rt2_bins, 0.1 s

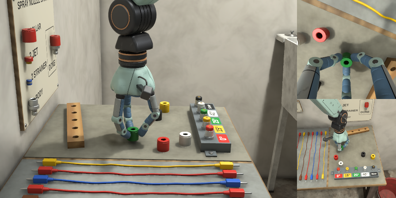R 423 -178 30, 0 0 -100, 100 4 0, 22, tips 0 -19 147, 16 9 147, -16 9 147. Camera 229 575 373, 19 -92 -33, -98 -21 2

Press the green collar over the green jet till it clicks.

0 117 120 134 129 128 130 243 128 128 128 128 128 128 128 128 128
